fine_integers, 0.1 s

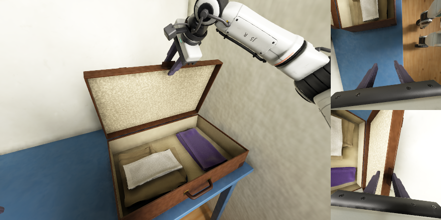R 641 -274 492, 76 3 -65, 65 2 76, 43. L 379 238 272, 25 -3 -97, -96 -11 -25, 60. Base. Head -24 30. Camera 153 -37 597, 79 -36 -50, -41 -91 0
64062,-27369,49208,16829,17447,8040,4280,37856,23768,27212,-22170,19867,-3147,5975,0,0,0,-4219,5186

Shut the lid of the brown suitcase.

65623,-27303,49305,16797,17424,8068,4280,37817,23765,27234,-22170,19869,-3154,5975,-1470,-1,0,-4201,5197
